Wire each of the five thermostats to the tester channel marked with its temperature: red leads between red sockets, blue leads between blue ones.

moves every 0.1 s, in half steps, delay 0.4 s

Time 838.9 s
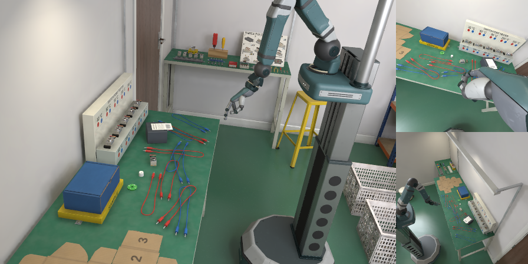C528 R562675622513590457411529536000t533578595i528610622m506541564e601534643

B551499486
B559499484
B564499483
B568499483
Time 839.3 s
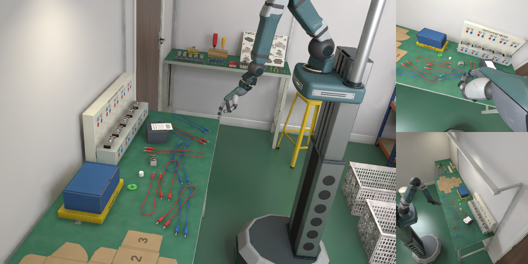C528 R552675625512590457412529537000t533578595i528610622m506541564e593534644

B571499481
B573499481
B572499481
B569499481
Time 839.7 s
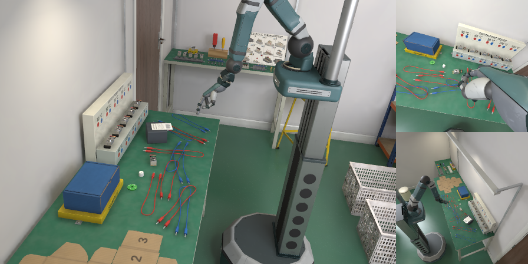C528 R526675632510590457414529541000t533578595i528610622m506541564e570534649

B564499483
B558499485
B551499487
B543499489
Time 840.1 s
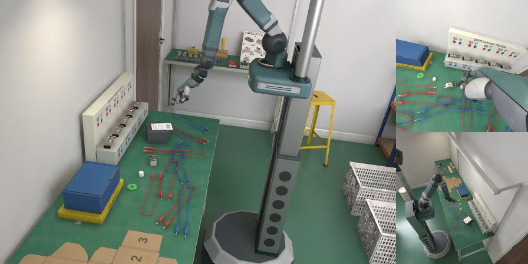C528 R496675642508590456416530546000t533578595i528610622m506541564e540534657

B533500492
B522500495
B511500497
hold
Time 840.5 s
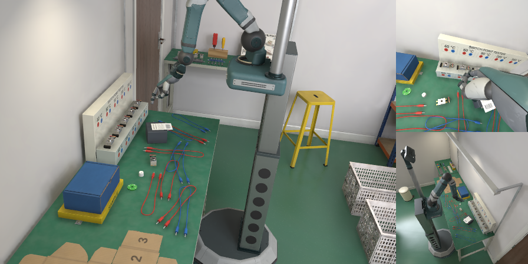C528 R472675651506590456418530549000t533578595i528610622m506541564e516534664

hold
hold
hold
hold
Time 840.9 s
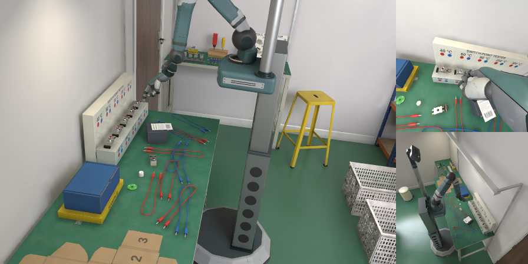C528 R464675654505590456419530550000t533578595i528610622m506541564e506534667

R500504500
R502516499e500516500
R500532500e503532501
R500546500e500546500
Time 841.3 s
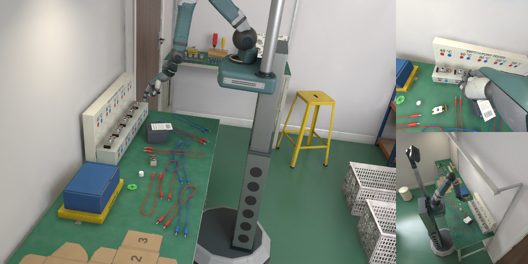C528 R464675654505590456419529551000t533578595i528610622m506541564e506534668

R500554500e492552498
R500552500e493550500
R498548501e497548499
R498542501e503544501
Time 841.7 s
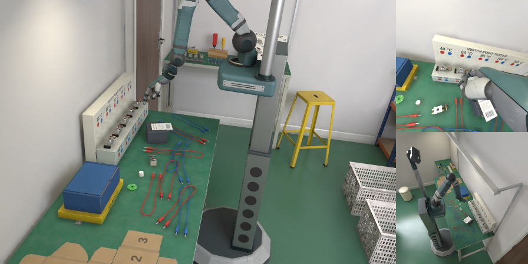C528 R464679654505590456419529550000t533578595i528610622m506541564e506538667

R501544502e501544502
R501544502e500544500
R500542500e500542500
R500542500e500542500
